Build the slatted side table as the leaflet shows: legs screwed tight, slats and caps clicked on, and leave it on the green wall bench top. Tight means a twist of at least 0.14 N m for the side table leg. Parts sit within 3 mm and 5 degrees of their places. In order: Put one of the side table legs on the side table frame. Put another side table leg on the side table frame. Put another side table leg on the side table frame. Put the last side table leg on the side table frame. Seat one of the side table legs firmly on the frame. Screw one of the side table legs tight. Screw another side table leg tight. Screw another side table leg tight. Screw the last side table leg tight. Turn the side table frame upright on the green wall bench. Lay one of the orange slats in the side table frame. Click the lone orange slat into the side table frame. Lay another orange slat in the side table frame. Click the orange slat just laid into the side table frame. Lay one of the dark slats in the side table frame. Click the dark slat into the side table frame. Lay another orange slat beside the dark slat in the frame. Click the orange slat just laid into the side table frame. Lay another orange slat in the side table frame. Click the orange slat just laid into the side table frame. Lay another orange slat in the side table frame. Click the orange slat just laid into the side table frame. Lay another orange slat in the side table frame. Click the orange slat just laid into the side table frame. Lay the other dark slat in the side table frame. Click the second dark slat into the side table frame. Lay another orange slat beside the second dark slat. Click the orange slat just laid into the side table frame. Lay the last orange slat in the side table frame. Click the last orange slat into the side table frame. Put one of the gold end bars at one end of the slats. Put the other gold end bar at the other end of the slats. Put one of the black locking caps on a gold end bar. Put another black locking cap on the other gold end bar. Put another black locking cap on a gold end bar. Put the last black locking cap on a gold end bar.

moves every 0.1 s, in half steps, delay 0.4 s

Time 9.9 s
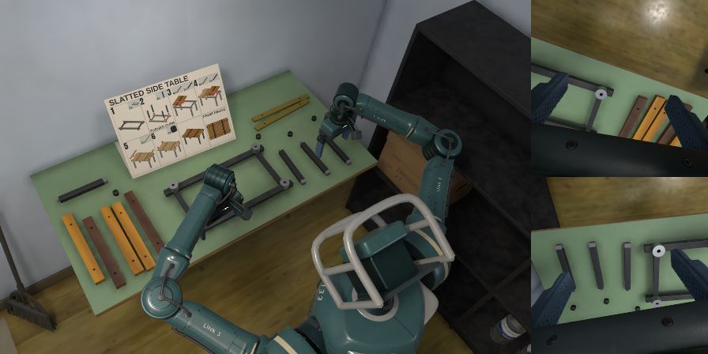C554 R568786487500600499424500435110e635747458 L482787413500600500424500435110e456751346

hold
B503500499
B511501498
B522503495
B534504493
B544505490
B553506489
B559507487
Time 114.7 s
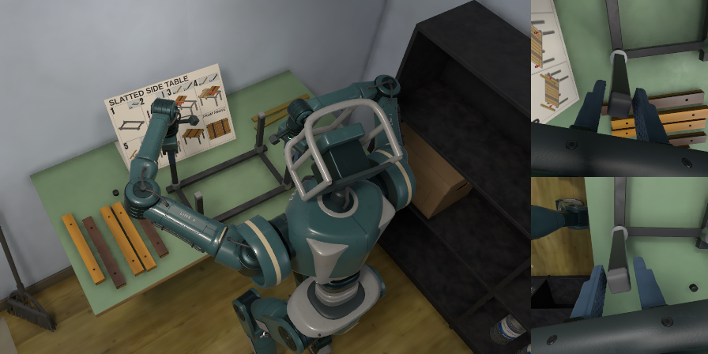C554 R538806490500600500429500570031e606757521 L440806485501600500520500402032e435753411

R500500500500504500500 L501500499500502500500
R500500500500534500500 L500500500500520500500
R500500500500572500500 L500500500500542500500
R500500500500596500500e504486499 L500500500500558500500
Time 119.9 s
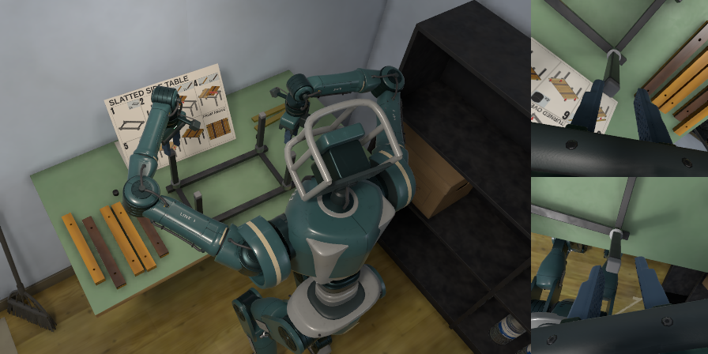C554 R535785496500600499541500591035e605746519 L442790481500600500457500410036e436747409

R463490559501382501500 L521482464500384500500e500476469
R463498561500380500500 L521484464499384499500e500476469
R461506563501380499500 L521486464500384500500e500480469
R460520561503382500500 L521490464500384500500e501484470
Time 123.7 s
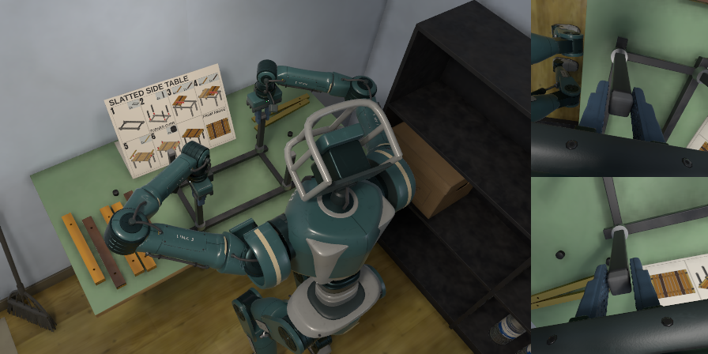C554 R514805530500600500414500449020e588758520 L465805446499600501449499586021e434737379

R500500500500564500500 L500500500500570500500
R500500500500594500500 L500500500500602500500e496510499
R500500500500606500500 L500500500500614500500
R500500500501608501500 L500500500500616500500
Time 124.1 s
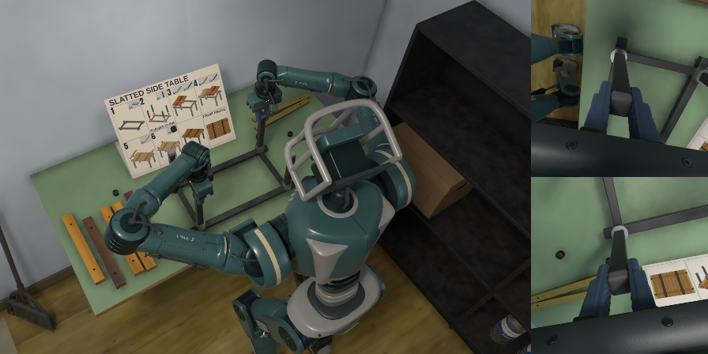C554 R514805530500600500413500450019e588758520 L464805446499600501450499586020e434737379

R500500500501608501500 L499500501500616500500
R501500501501606501500 L499500501500616500500e499508504
R500500500501606501500 L501500501500616500500
R500500500501608501500e504488499 L501500501499618501500
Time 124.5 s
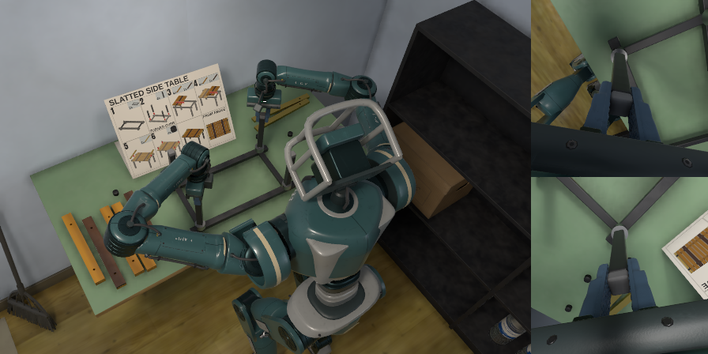C554 R514805530501600500401501515019e587758520 L464805446500600501520499598020e433739378

R500500500501606501500 L501500501499616501500
R500500500501606501500 L501500501500616500500e499508504
R500500500501606501500 L501500501500616500500
R500500500503608503500 L501500501500618500500
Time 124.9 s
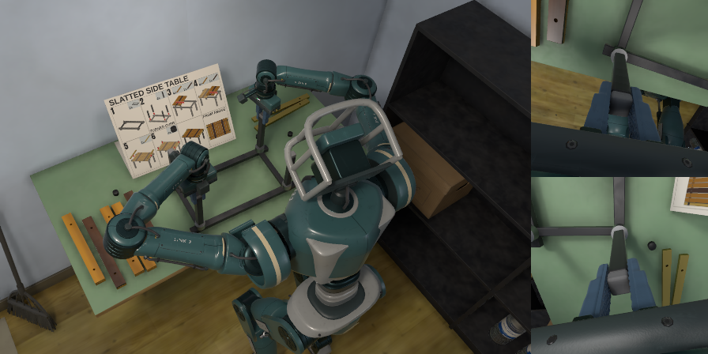C554 R514805530501600500439501580019e587757520 L464805446500600501586499551020e432742378

R499500499503608503500 L501500501500618500500e497506500
R499500499501606501500 L503500500500618500500
R499500499501606501500 L504500501501616501500
R499500499501608501500 L504500501501618501500
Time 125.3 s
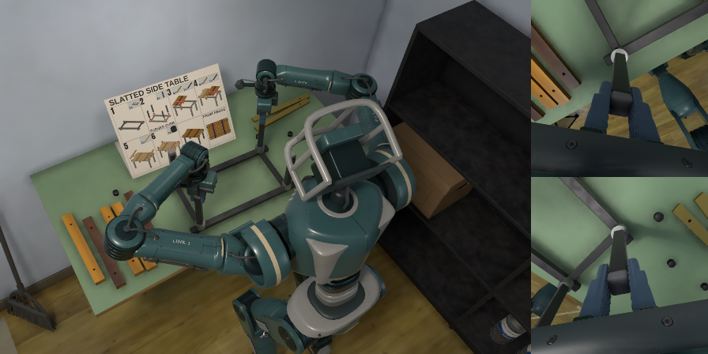C554 R514805530501600499512500599019e587755520 L464805446500600501596500470020e431744378

R499500499503606503500 L503500503501616501500e500504506
R499500499503606503500 L501500501501616501500
R499500499501608501500e503484497 L501500501501618501500
R499500499501606501500 L501500501501616501500
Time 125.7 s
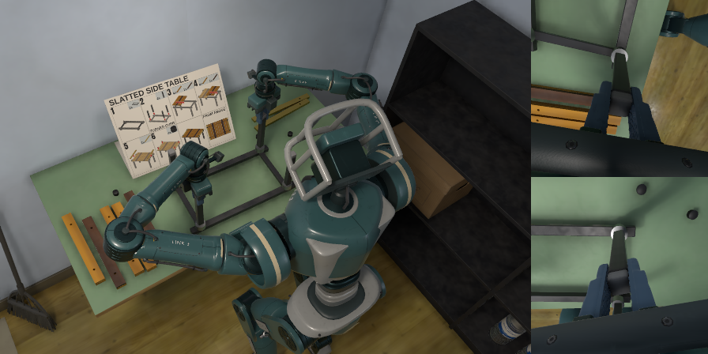C554 R514805530501600499578500563019e588755519 L464805446500600501541501409020e430746379

R499500499501606501500 L501500501501616501500e500502503
R499500499501606501500 L501500501501616501500
R499500499501608501500 L501500501501616501500
R499500499501608501500 L500500500501616501500
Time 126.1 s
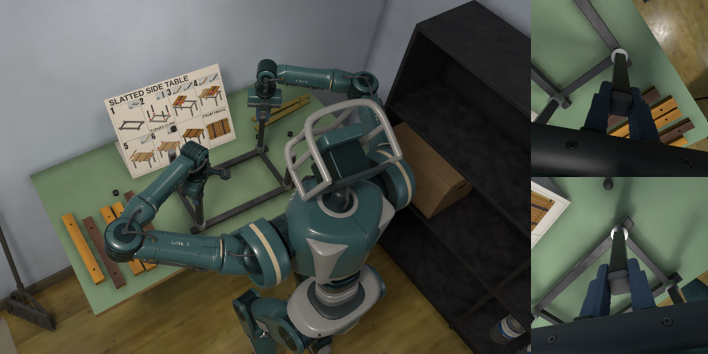C554 R514805530500600499600500491019e588753519 L464805446500600500460501408020e430748379

R499500499501606501500 L500500500501616501500e499504499
R499500499503582500500 L500500500501592501500
R499500499503544500500 L500500500501550501500
hold
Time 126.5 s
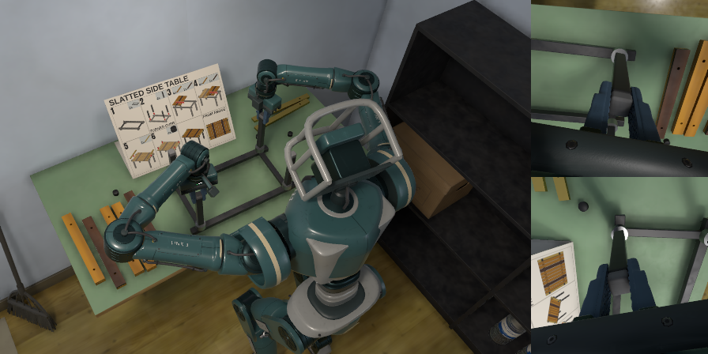C554 R514805530500600499565500424019e588751519 L464805446500600500405500469020e430749380

hold
R497500500501498501512 L500500500501498501512
hold
hold
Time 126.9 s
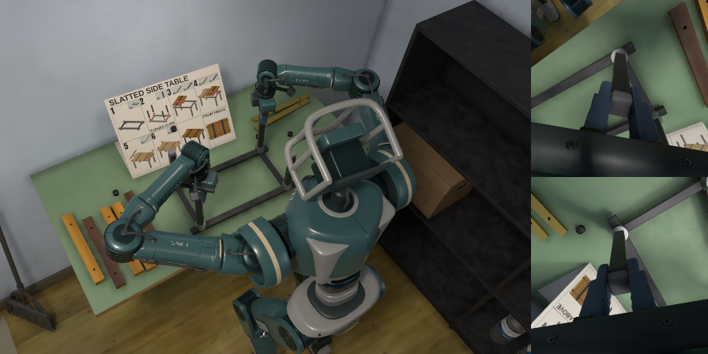C554 R514805530500600500522500403019e588750519 L465805446500600500402500520020e429750380

R501498501501500499500
hold
R500500500
R500500500500492500500 L500500500500492500500
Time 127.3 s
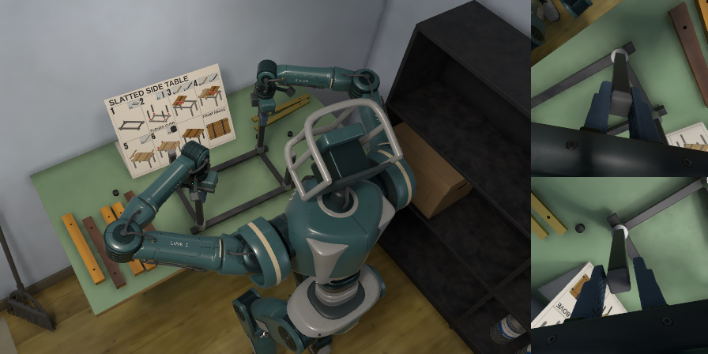C554 R514805530499600500523500403031e588750519 L465805446500600500402500520020e429750380

R500500500500452500500 L500500500500452500500
R500500500500408500500 L500500500501410499500
R500502500501384499500 L500500500501386499500e503490497
R500500500501380499500 L500500500500380500500
